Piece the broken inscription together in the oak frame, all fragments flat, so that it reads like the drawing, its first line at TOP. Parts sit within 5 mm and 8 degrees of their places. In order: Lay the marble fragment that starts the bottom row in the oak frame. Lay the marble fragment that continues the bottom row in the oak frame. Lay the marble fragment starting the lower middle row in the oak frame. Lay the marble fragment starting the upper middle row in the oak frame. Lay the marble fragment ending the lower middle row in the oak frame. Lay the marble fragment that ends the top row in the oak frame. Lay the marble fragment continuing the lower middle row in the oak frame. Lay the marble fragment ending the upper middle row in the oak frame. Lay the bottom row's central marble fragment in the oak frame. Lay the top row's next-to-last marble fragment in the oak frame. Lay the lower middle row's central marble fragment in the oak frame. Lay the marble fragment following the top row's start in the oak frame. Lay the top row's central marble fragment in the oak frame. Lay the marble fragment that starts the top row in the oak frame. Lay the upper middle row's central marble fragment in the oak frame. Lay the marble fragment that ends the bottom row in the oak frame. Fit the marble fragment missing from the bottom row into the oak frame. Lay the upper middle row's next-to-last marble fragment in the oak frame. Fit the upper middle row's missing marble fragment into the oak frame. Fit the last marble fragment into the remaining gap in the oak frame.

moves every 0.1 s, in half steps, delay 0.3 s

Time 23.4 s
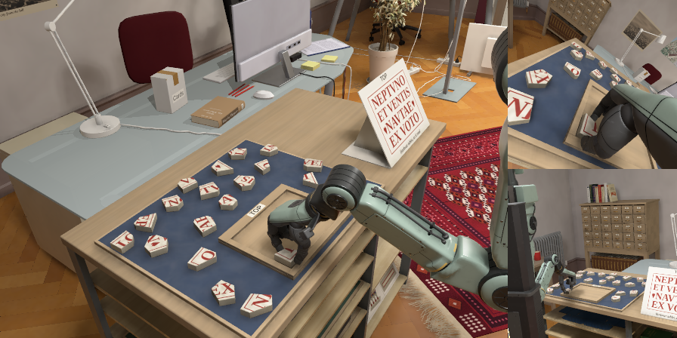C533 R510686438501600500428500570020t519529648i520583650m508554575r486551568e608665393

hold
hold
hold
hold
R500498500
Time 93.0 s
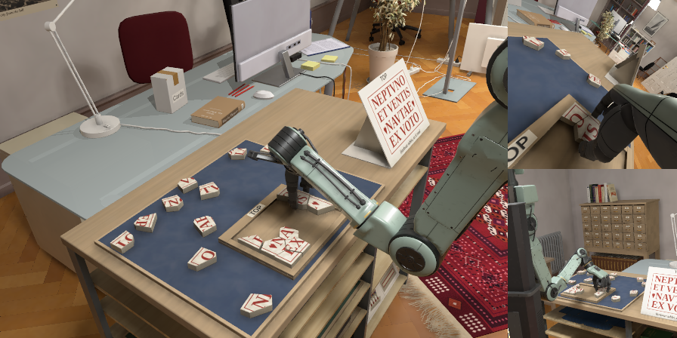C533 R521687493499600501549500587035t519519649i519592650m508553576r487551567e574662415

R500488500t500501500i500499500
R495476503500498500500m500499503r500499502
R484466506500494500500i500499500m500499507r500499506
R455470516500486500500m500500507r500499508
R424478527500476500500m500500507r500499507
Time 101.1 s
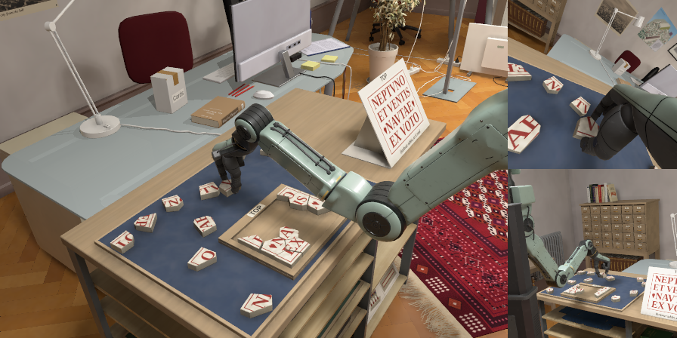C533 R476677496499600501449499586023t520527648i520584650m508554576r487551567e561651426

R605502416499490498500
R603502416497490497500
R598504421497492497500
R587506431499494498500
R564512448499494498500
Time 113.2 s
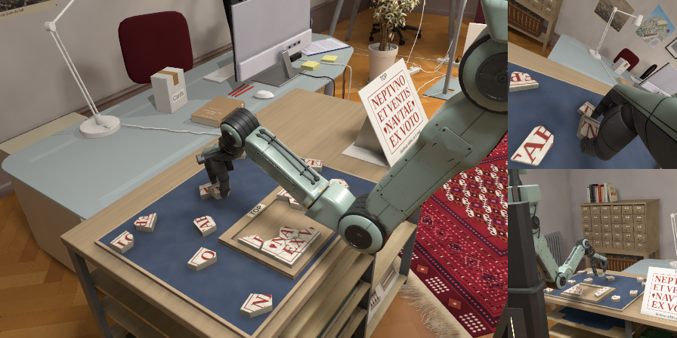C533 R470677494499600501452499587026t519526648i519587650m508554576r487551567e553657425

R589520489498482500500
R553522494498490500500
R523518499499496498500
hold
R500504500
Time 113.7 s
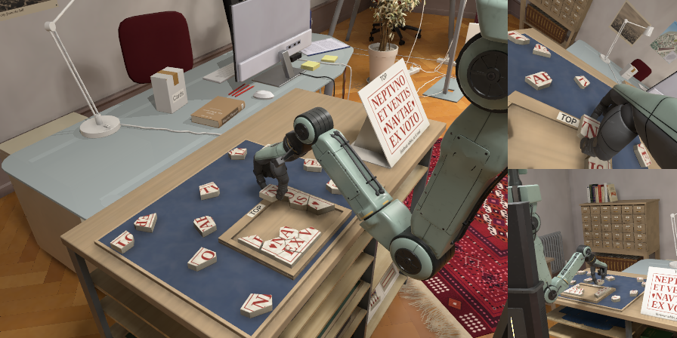C533 R503679490499600500433499574026t519526648i519587650m508554576r487551567e576665413

hold
hold
hold
hold
R500500498502500499500
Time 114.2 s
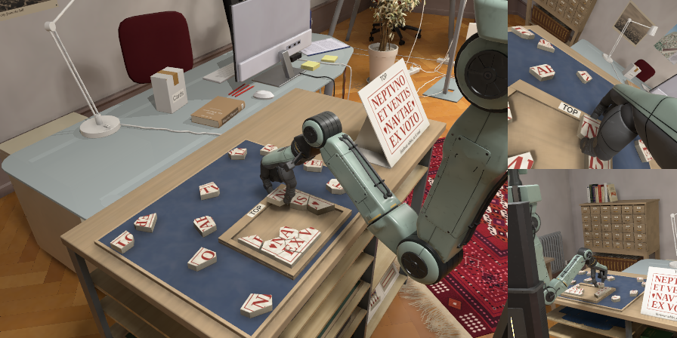C533 R506682489500600500431500573026t519526648i519587650m508554576r487551567e578665412

R500504498
R499510498
R500516498
R500518500
R501516502
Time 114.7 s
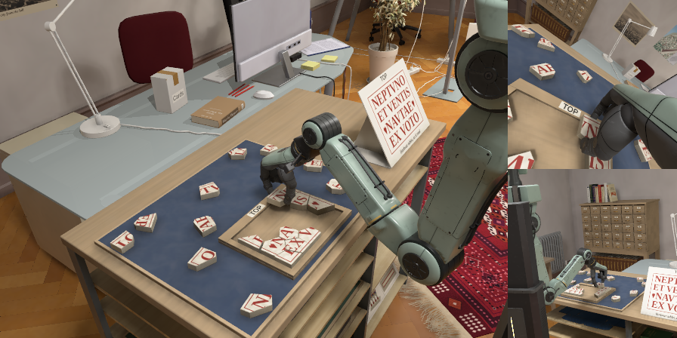C533 R506682489500600501432500573026t519526648i519587650m508554576r487551567e578665411

R501508504
R501502506
R501500504
R501502502
R500502500
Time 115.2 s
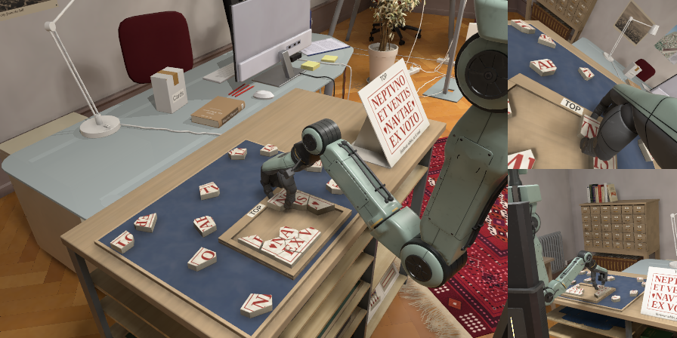C533 R507686490500600501432500573026t519526648i519587650m508554576r487551567e579665410

hold
hold
R500500500
hold
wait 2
R500500500t500509499i501491499
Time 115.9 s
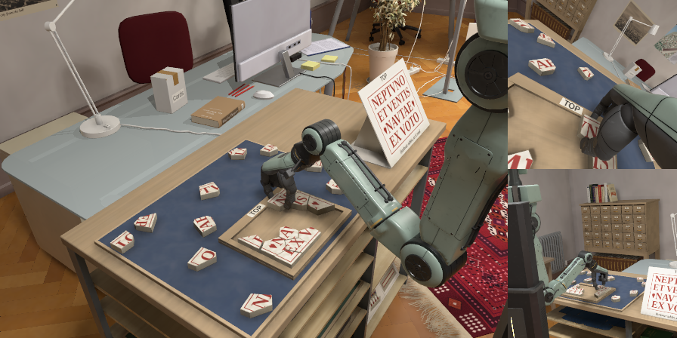C533 R507687490500600501432500573026t519526648i519587650m508554576r487551567e579665410

R500502500t499500500i500499500
Rt500499500i500501500
hold
Rt501500500i500501500
R500498500t500499500i500501500
R500494500t500498500i500502500
R500488500t500499500i500501500
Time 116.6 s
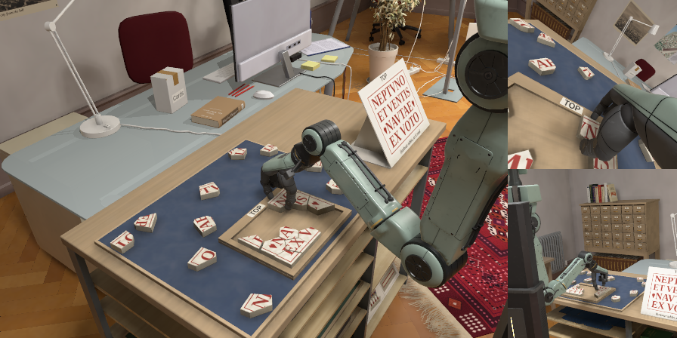C533 R507687490500600501432500573029t519523648i519589650m508554576r487551567e579665410

R498474508500502500500t500497500i500503500m500499503r500499503
R490464522500508500500m500498508r500497507
R477470554500518500500m500498509r500497509
R462480588500526500500m500499508r500498508
R453490610498534500500m500501506r500500506
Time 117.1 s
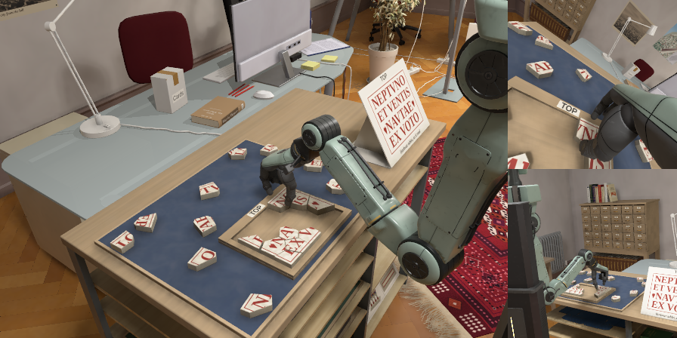C533 R506683492500600501433499574032t519521649i519591650m508553577r487551568e578665411

R450496622500540500500t500499500m500501504
R451498618502538500500
R454498612502536500500m500500501r500500501
R456500603502534500500m500500501
R461500593504530501500
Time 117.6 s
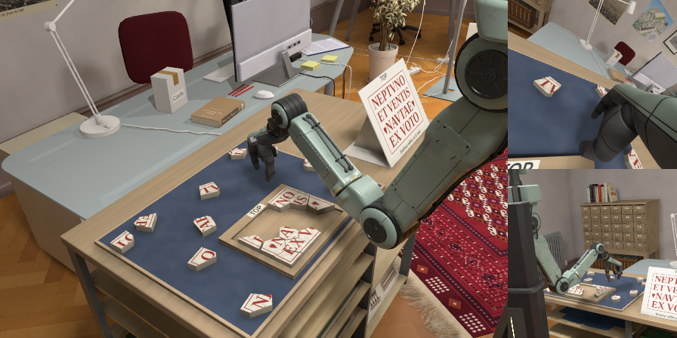C533 R495679518501600499457501590034t519520649i519592650m508553588r487548579e563658430

R464500588504528501500
R469500577504524501500
R474500564504520501500
R476500558502520500500
R476502558502520500500
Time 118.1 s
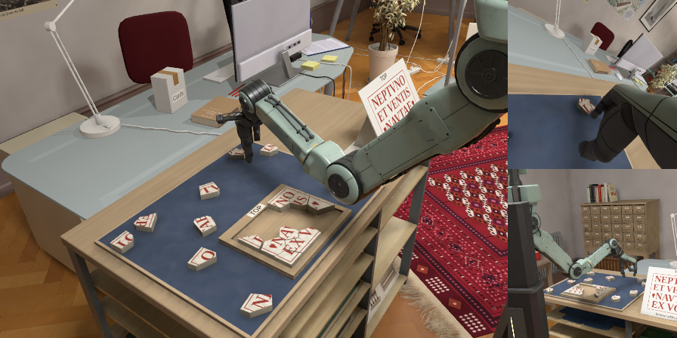C533 R484679545500600499485501599034t519519649i519593650m508553589r487548580e546644450

R479508553502516500500
R483514543502512500500
R489512526502508500500
R496508507
hold
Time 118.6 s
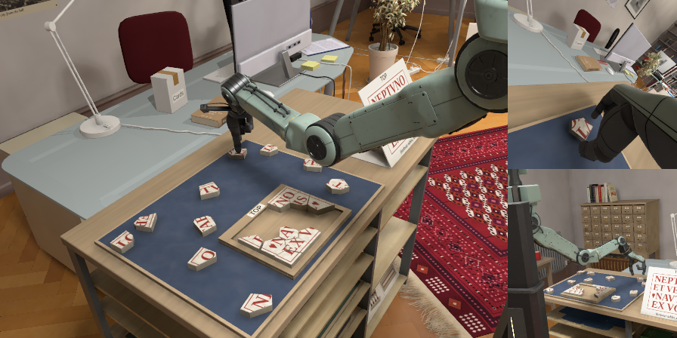C533 R477680560500600499502501600034t519519649i519593650m508553589r487548580e536627463

hold
hold
hold
hold
hold
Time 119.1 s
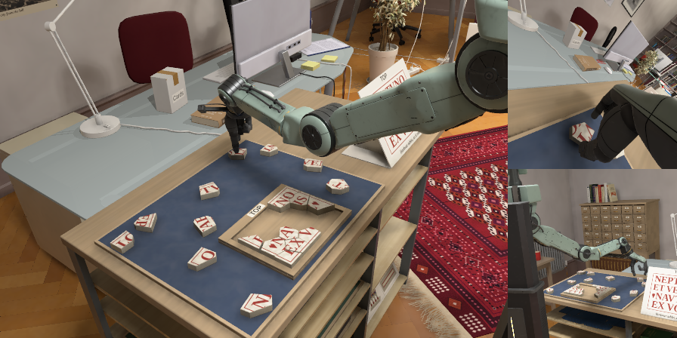C533 R476682562500600500505500600034t519519649i519593650m508553589r487548580e534622466

R500508500
R500518500
R500526502
R500528502t500502500i500498500
R500526500
R500520498t501507499i501493499m500500498r500500498
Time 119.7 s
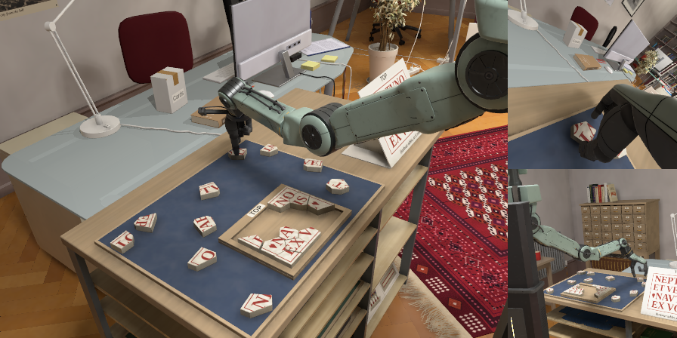C533 R476685562500600500505500600034t519519649i519593650m508553589r487548580e533622466

R500512498t500502500i500498500m499500500r500500501
Rt500504500i500496500r500500501
R500502500t500506501i500494501m500500501r500500501
Rt500510500i501490500
Rt500504499i500496499r500500499
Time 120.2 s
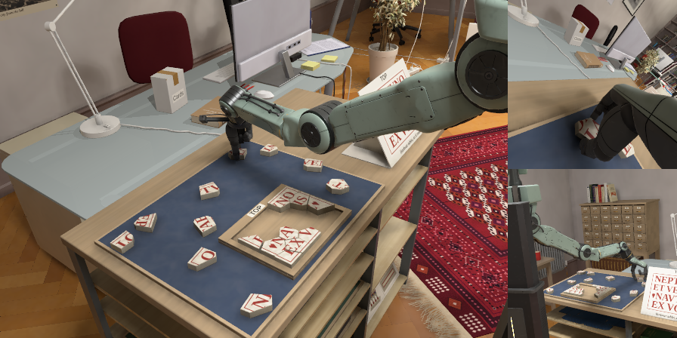C533 R476690562500600500505500600028t520524648i520588650m508552589r487548579e533621466

Rt501509497i501490497m500500497r500500496
Rt501516496i502484496m500500496
Rr500500496
Rt501517497i502484497m500500496r500500497
Rm500500496r500500497
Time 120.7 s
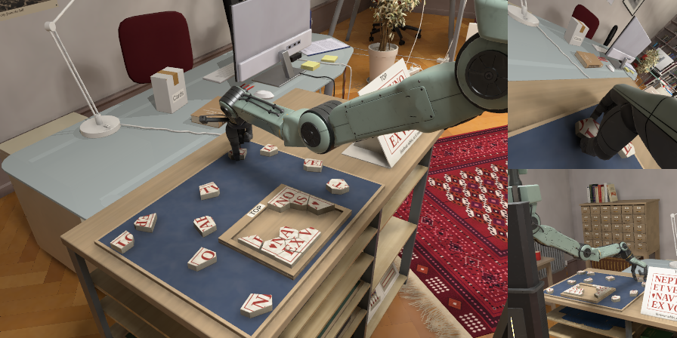C533 R476690563500600500505500600023t519527648i520585650m508552588r487548578e533621466

R500498500i502483496m500500496r500500497
R500494500m500500496r500501497
R500486500
R500468498m500500496r500501497
R501454496500498500500
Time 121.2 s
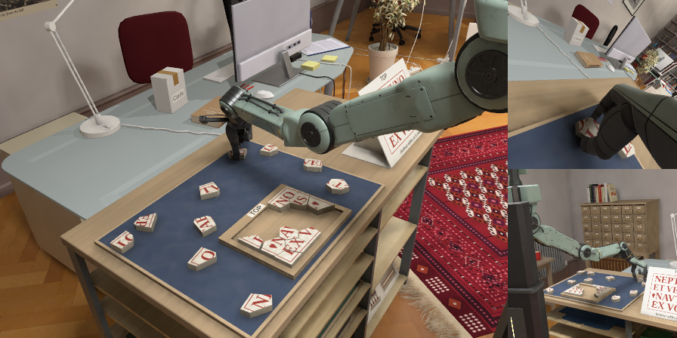C533 R476690563500600500505500600022t519527648i520585650m508552581r487548573e533621466

R506458485500490500500t502517496m500501497r500501497
R513470472500480500500
R517478465500476500500
R519484457498472500500r500502499
R523492446498464500500
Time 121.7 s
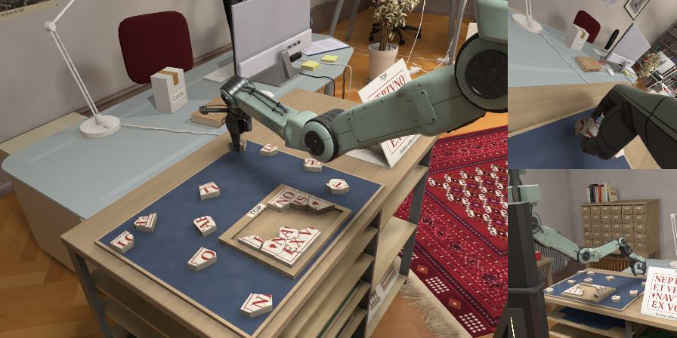C533 R477681560500600500499500600022t519527648i520584650m508553576r487550569e535625464

R525498438500460500500
R529502431500454500500
R536506420498444500500
R532518428498450500500
R519532455498470500500
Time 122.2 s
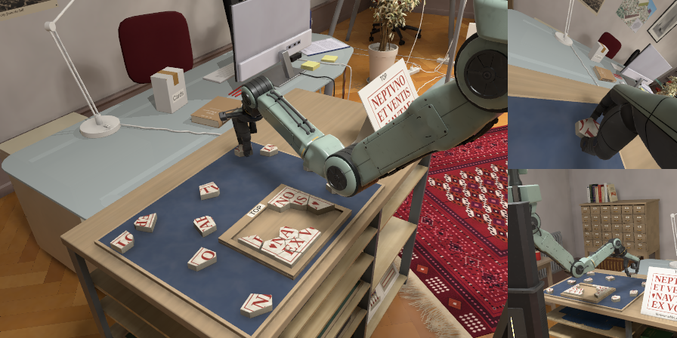C533 R483678546500600501467499595022t520527648i520584650m508554576r487552567e546641454

R507542481498486500500
R501544494
R500536498
R502522500
R502508500
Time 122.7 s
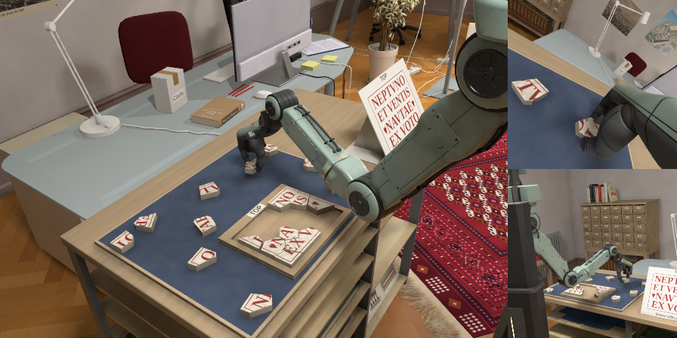C533 R489686533500600501440500580022t520527648i520584650m508553576r487552567e557652444

hold
hold
hold
hold
hold
R500500500t500509499i501491499
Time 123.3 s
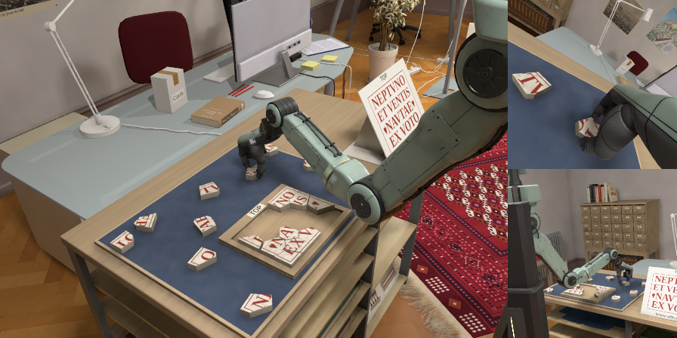C533 R489690533500600500440500580022t520527648i520584650m508553576r487552567e558652443

R498502500t500501500i500499500
Rt500499500i500501500
hold
Rt500499500i500501500
hold
R502494500t500496500i500504500
R502486500t500499500i500501500
R500472500t500496500i500504500m500500502r500499502
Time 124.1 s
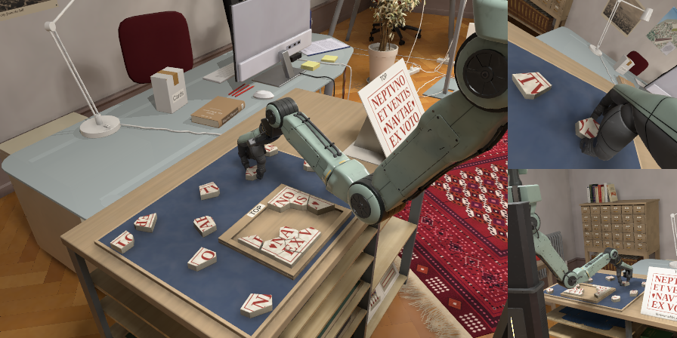C533 R489690533500600500440500580026t519525649i519587650m508553576r487552567e558652443

R500464500500504500500t500494500i500506500m500499507r500498506
R500466498500522500500t500492500i500508500
R501476496498540500500i500506500m500500507r500499506
R499488496498556500500m500500507r500499506
R500498498500566500500m500500506r500499506
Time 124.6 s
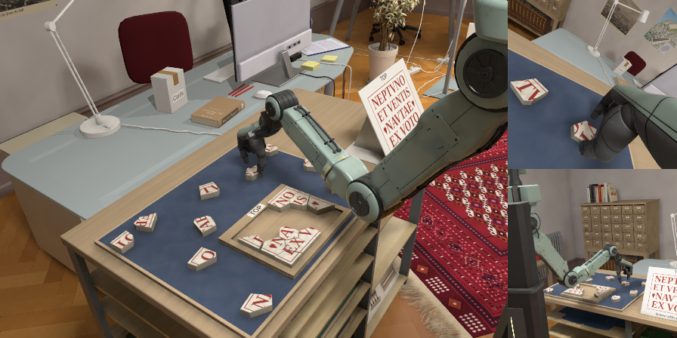C533 R489684533500600501443500582034t519520649i519593650m508553580r487551571e557652443

R500500498500570498500i500501500r500499504
R500500498500572498500m500500502r500499502
R500500498500574498500
R501500496500576498500
R501500496500576498500
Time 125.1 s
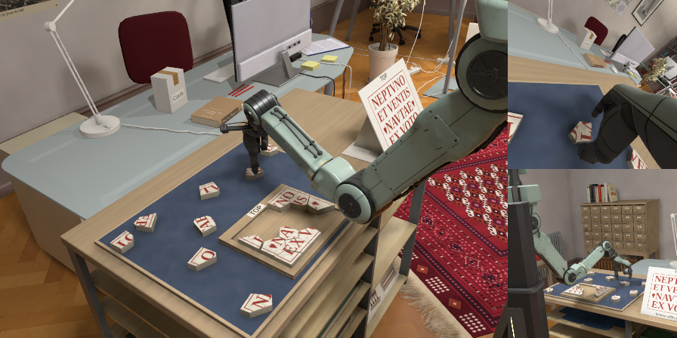C533 R489681532500600499498501600041t519515649i519597650m508552589r487549579e551650442

R501500496500566498500
R500500498500552498500
R502500499500532498500
R500500500498512500500
R500502500
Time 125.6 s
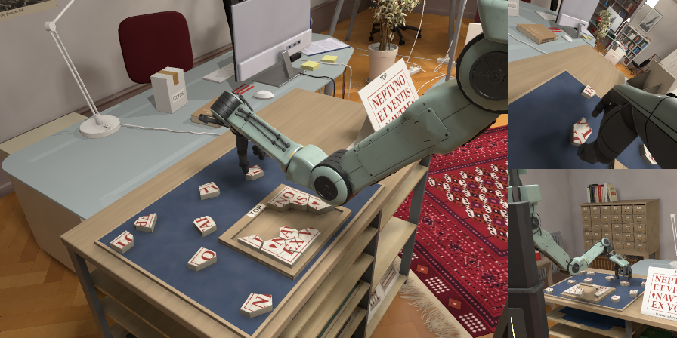C533 R490682532500600500561500579041t519515649i519598650m508552590r487548579e538641446

hold
hold
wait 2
R499508498
R499518498
R500526500
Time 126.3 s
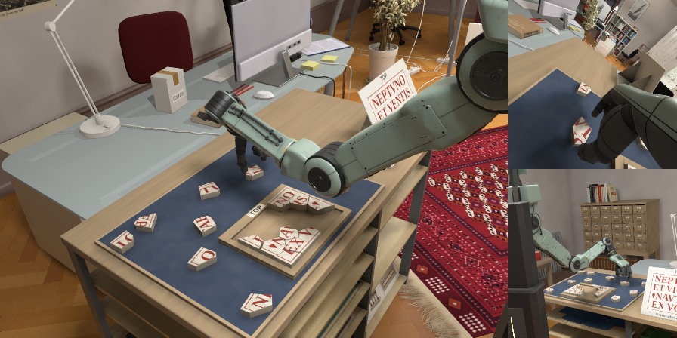C533 R490682532500600500568500573041t519515649i519598650m508552590r487548579e535637449

R500528500t500502500i500498500
R500524500
R500518500t501507500i501493500m500500498r500500498
R500510500t500502500i500498500m499500500r500500501
R500506500t500505500i500496500m500500501r500500501
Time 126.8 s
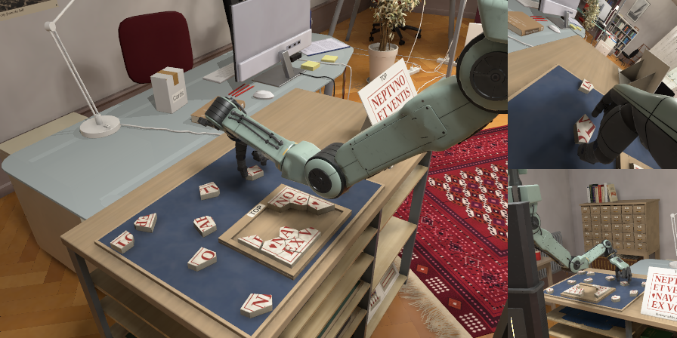C533 R490687532500600500568500573041t519515649i519597650m508552590r487548579e535638448

Rt500506500i500495500m500500501r500500501
Rt500509500i500495500
Rt501499500i500499500
Rt501505499i501492499m500500499r500500499
Rt501511498i502485497m500499496r500500496
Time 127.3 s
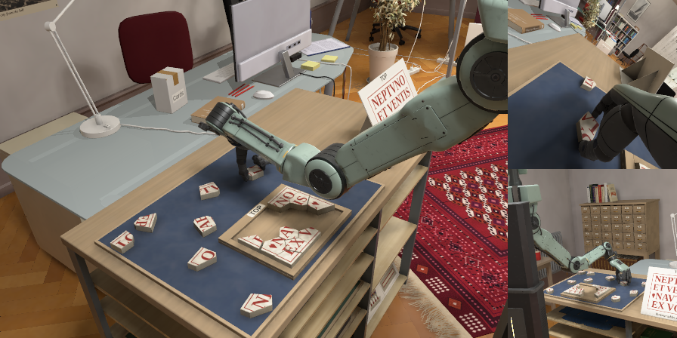C533 R490690532500600500568500573032t519521649i520592650m508552590r487548580e535638448

Rt501518497i502481497
Ri502483497m500500496r500500496
Rt501519497i502482497m500500496r500500497
Rm500500496r500500497
R500494500m500500496r500500497
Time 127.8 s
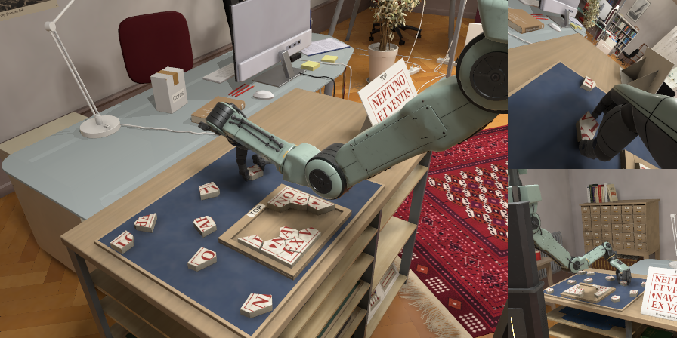C533 R490690532500600500568500573029t520522649i520589650m508552586r487548577e535638448

R500486500m500500496r500501497
R500470500
R500456498500498500500m500500497r500501497
R504450491500492500500
R509456480500482500500m500501498r500501497
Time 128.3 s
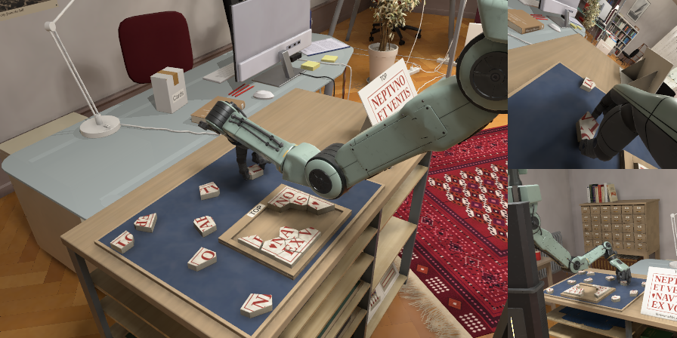C533 R490689532500600500568500573029t519523649i520589650m508552580r487549572e535638448

R515472464500470500500
R519486455500460500500
R524496450500454500500m500501499r499501499
R528498445500448500500
R529500439500442500500
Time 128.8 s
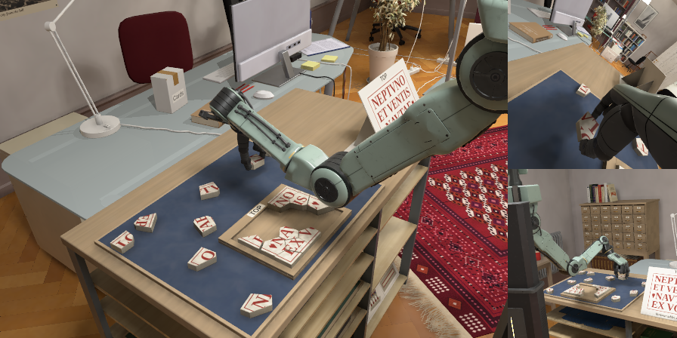C533 R492678527500600500558500582029t519523649i520589650m508553577r487550568e539643444

R531500433500440500500
R534500426500432500500
R538500419500424500500
R541500415498422500500
R541500415498422500500
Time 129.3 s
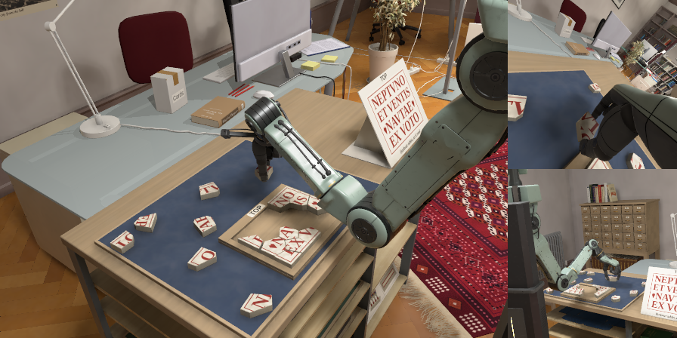C533 R499677511500600500509500600029t519523649i520589650m508554576r486551567e557658428

R539500415498420500500
R539500415498420501500
R539502417498422501500
R536508420498426500500
R531514433496438499500
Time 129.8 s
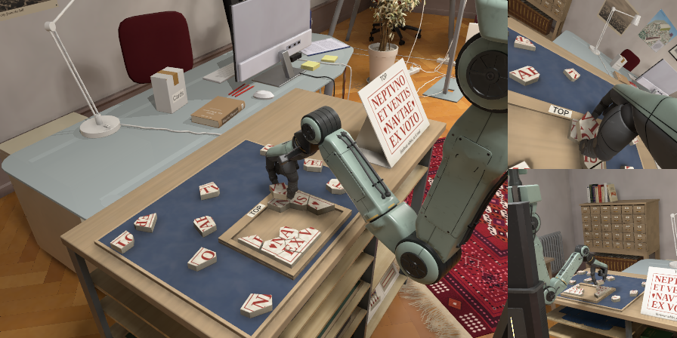C533 R510677488500600501439499579029t519523649i520589650m508554576r486551567e579665410

R521520458496460499500
R509520480496478499500
R504516493
R500508500
R500504500
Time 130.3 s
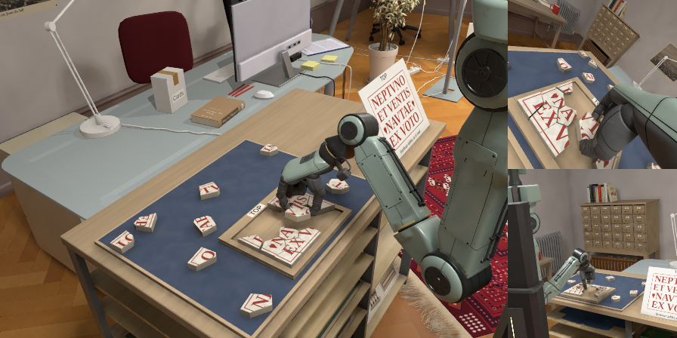C533 R519679469499600501405499530029t519523649i520589650m508554576r486551567e587666400

R500500500
hold
hold
hold
R498502500
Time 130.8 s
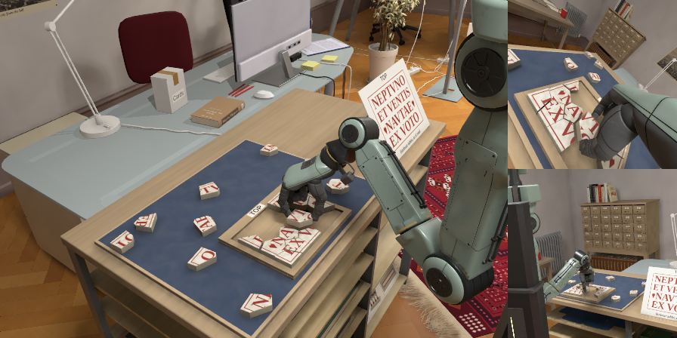C533 R520682468500600500404500526029t519523649i520589650m508554576r486551567e588666400

R498504500498498501500
R498506500
R500508500500500500500t500518496
R500510498
R500510498
R499510498
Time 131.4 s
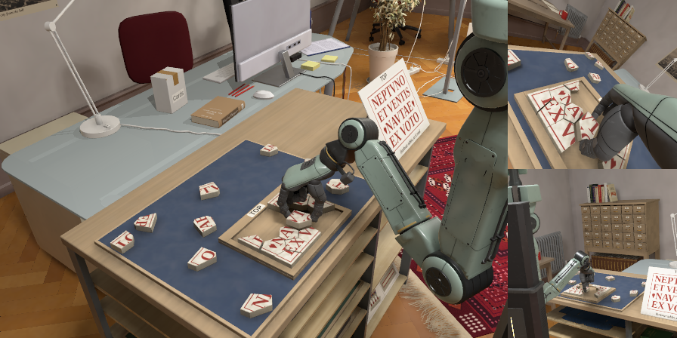C533 R519683468499600499403500526029t519523649i520589650m508554576r486551567e587666400

R499508498
R499506498
R500504498
R500502500
hold
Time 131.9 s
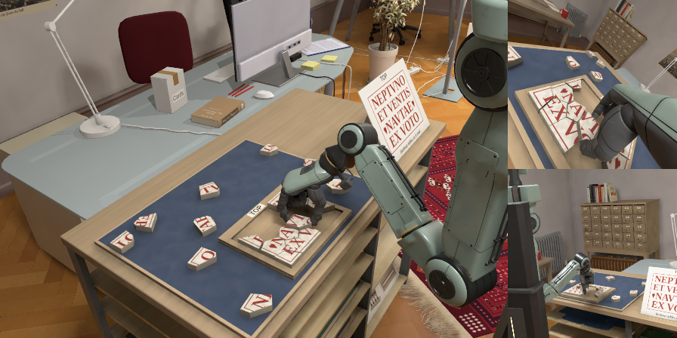C533 R519686467500600499403500526029t518523648i520589650m508554576r486551567e588666398

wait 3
R500500498t501509499i501491499
R500502498t500501500i500499500
Rt500499500i500501500
hold
Rt500499500i500501500
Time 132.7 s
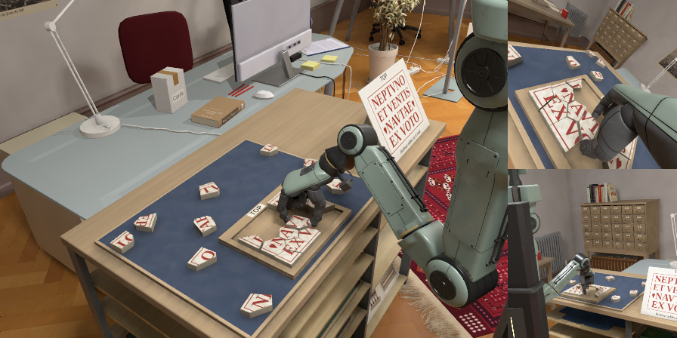C533 R519686467500600499403500526030t518523648i520589650m508554576r486551567e589666398

R500498500t500499500
R500494500t500497500i500503500
R498488501t500499500i500501500m500499503r500499502
R491476502500504500500t501496500i500504500m500499507r500499506
R481466502500508500500m500498509r500499508
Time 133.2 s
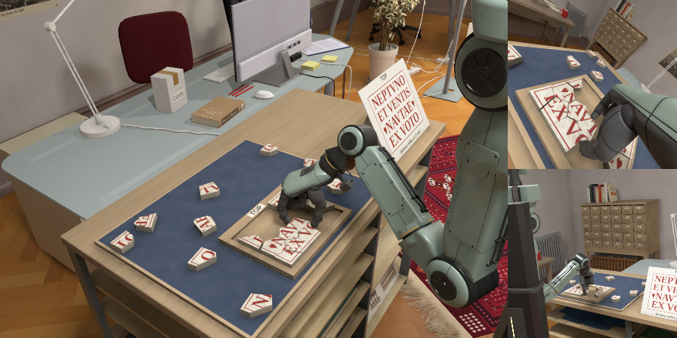C533 R519686467499600499403500526032t518521649i519591650m508554576r486551567e589666398

R452472505500516500500t501498500m500499508r501499507
R421484510500526500500m500500506r501499506
R403492511500534500500m500501504r501499505
R392498511500540500500
R382500512502544500500
